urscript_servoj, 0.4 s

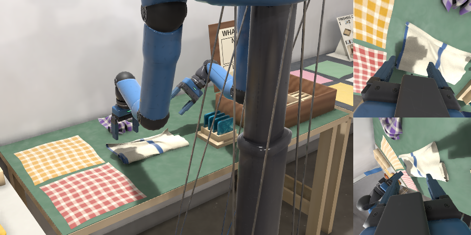R joints 31 -1 96 52 -100 12, 442 -231 946, 28 73 -62, -45 -47 -76, 73. L joints -27 13 84 -2 -92 18, 491 14 898, 9 -1 -100, -14 -99 0, 86. Torso joints 797. Base. Camera -680 1035 1678, 60 -68 -42, -75 -66 -1
servoj([0.5379, -0.0249, 1.6750, 0.9002, -1.7512, 0.2100]) # right
rq_move(56) # right
servoj([-0.4690, 0.2303, 1.4694, -0.0272, -1.6129, 0.3227]) # left
rq_move(21) # left
set_torso([0.797])
set_base([0.000, 0.000, 0.0000])

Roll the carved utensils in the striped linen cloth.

servoj([0.6222, 0.0241, 1.5386, 1.0530, -1.8646, -0.0718]) # right
rq_move(40) # right
servoj([-0.4932, 0.1993, 1.5102, -0.0214, -1.6326, 0.6554]) # left
rq_move(0) # left
set_base([0.000, 0.000, 0.0001])
